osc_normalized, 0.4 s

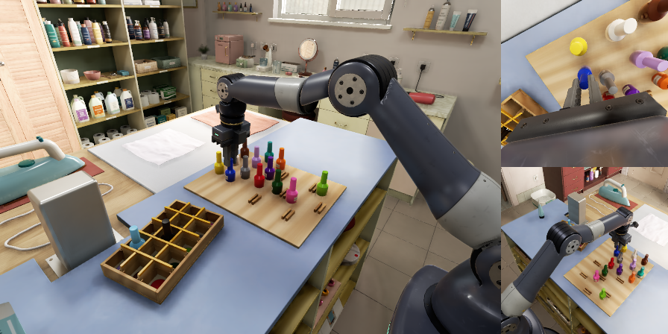R 709 -38 79, 7 0 -100, -8 -100 -1, 16. Base. Camera 205 499 492, 53 -68 -51, -78 -63 2

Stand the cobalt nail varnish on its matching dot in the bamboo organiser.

[0.000, 0.006, 0.078, 0.000, 0.000, 0.000, 0.99, 0.000, 0.000, 0.000]
